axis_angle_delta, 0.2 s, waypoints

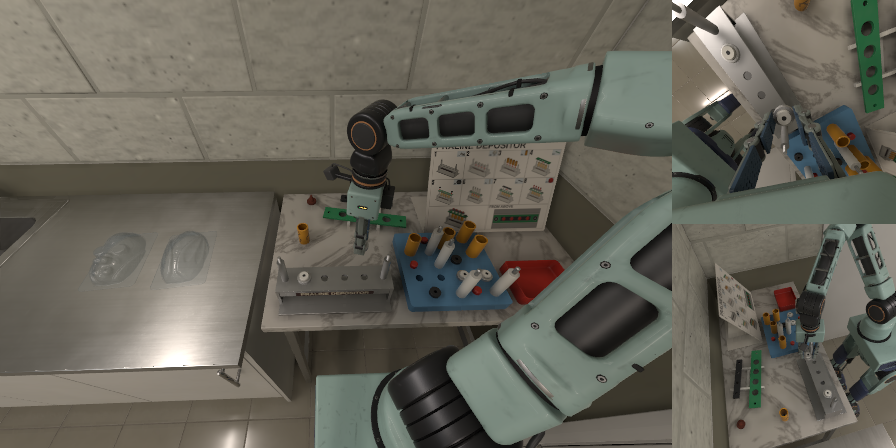R 368 59 187, 0 0 -100, 95 -30 1, 34. Base. Camera -1 132 647, 68 -2 -74, -3 -100 0

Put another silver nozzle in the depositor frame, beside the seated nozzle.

position: -3.0 8.1 -2.7; rotation: 0.03 0.00 1.00 15.0; gripper: 2.7
base: 0.0 0.0 0.0
